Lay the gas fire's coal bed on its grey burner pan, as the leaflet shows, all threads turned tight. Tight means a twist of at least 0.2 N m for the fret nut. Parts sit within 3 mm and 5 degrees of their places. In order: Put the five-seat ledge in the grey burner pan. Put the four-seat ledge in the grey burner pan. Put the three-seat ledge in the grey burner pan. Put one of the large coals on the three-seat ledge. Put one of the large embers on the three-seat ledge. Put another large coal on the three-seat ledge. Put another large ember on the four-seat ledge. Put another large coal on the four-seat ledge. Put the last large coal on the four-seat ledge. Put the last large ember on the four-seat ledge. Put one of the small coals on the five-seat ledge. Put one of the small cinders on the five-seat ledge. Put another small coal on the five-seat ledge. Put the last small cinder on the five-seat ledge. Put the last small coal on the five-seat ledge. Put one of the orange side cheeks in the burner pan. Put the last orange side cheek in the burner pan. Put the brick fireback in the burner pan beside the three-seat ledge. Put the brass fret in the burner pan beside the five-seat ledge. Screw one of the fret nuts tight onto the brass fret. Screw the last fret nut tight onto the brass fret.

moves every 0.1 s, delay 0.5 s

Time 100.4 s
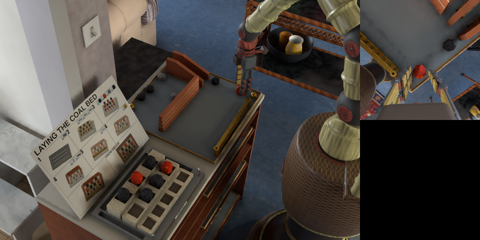C547 R566832604500600499465501594054e605678554

hold
R501499499500500500460
R501498499500500500460
R501498499500500500460
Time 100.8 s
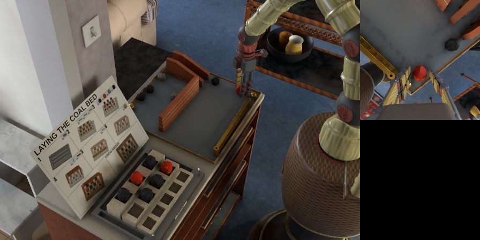C547 R566834604500600500465500594055e604680555

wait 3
R500499499500500500460
R500499499500500500460
R500499499500500500490
R501499499500500500490
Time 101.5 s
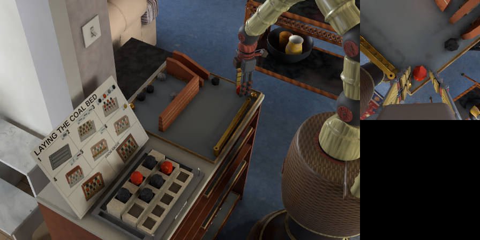C547 R566834604500600500465500594054e604680555

R499491496500500500490
R496477492
R490467483
R482466470500502500500
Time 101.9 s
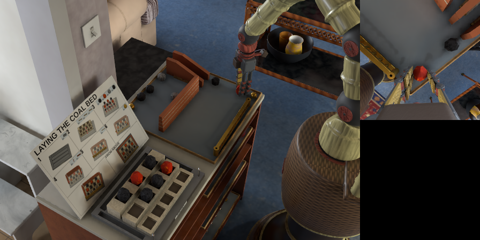C547 R566834604500600500465500594041e604680555

R474473459500503500500
R470482454500503500500
R469489453499503500500
R469492452499503500500
